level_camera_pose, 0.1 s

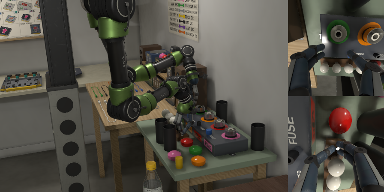R 141 669 1557, -16 98 -9, -85 -19 -49, 1, tips 0 -10 145, 12 9 147, -12 9 147. L 213 586 1759, 0 100 0, 24 0 -97, 57, tips 0 37 146, 12 -36 146, -12 -36 147. Base. Camera 713, -2 30 95, 100 6 0
R535667639484598491415481451001t500500500i500500500m500500500 L553646690500600500524500403057t500500500i500500500m500500500 B500500500

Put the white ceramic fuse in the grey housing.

Rt500503500i500496500m500496500
